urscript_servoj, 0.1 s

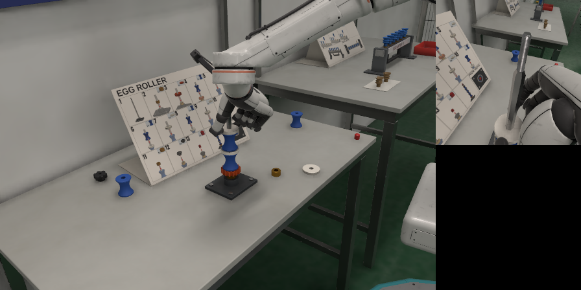R joints -34 25 94 -72 91 133, 646 168 177, 47 -5 -88, -16 -99 -3, 30, tips 24 32 161, 22 103 167, 9 63 90, -14 60 80, -31 60 72. Torso joints 405. Base. Camera 99 982 617, 52 -73 -44, -83 -56 -5
servoj([-0.5920, 0.4291, 1.6328, -1.2517, 1.5915, 2.3147])
rq_move(200)
set_thumb([0.024, 0.032, 0.161])
set_index([0.022, 0.103, 0.167])
set_middle([0.009, 0.063, 0.090])
set_ring([-0.014, 0.060, 0.080])
set_little([-0.031, 0.060, 0.072])
set_torso([0.405])
set_base([0.000, 0.000, 0.0000])

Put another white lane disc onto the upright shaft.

servoj([-0.5895, 0.4338, 1.6335, -1.2500, 1.5881, 2.3179])
rq_move(94)
set_thumb([0.022, -0.009, 0.177])
set_index([0.020, 0.145, 0.177])
set_middle([0.009, 0.063, 0.099])
set_ring([-0.014, 0.058, 0.088])
set_little([-0.030, 0.056, 0.079])
